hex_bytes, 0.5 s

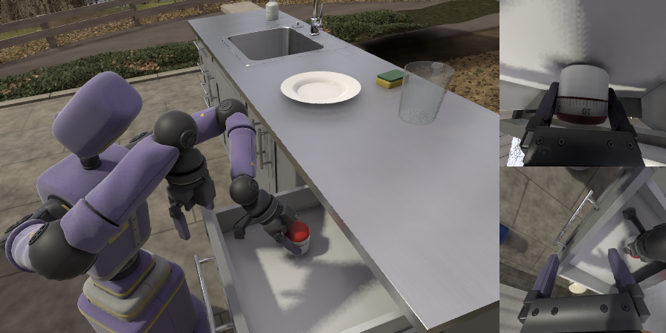R -125 413 406, 0 100 0, 45 0 89, 68. L 67 594 501, 63 76 -13, 20 0 98, 61. Camera 1398, -4 60 80, 100 7 0

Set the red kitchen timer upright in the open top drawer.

80180080080080080000083B7F7845800800800000
